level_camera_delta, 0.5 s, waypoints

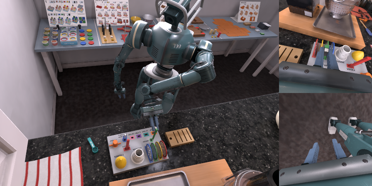R -30 1335 1110, 27 96 -3, 95 -28 -17, 40. L 171 745 421, 25 50 -83, -96 0 -28, 11. Base. Camera 1814, 9 74 66, 99 -12 0

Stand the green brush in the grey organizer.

R500500500 L500514502500500500496 B500500500
